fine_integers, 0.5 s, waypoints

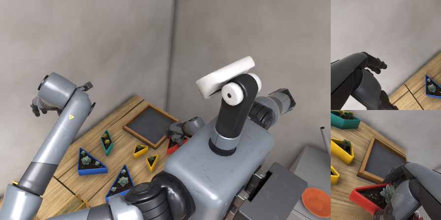R 382 -260 76, -1 -1 -100, 98 -18 -1, 54, tips 16 12 123, 27 84 125, 6 80 124, -13 42 58. L 520 198 470, -1 0 -100, -100 0 1, 96, tips 17 13 122, 29 -106 123, 6 -107 125, -18 -107 121. Base. Camera -105 417 1117, 45 -54 -71, -73 -68 6
38226,-26015,7627,-24102,-20144,130,5407,1617,1172,12338,2696,8413,12469,560,8047,12434,-1340,4152,5809,51955,19818,47010,22177,-22193,-59,9600,1694,1267,12195,2906,-10599,12349,560,-10691,12459,-1799,-10700,12100,0,0,0

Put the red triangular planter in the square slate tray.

48851,-29816,9571,-26036,-17628,66,3946,1917,3672,11938,2600,6962,12364,560,6905,12175,-1340,4252,5609,52021,19810,46950,22173,-22188,-67,9600,1694,1267,12195,2906,-10599,12348,560,-10691,12459,-1799,-10700,12100,-5,0,-2
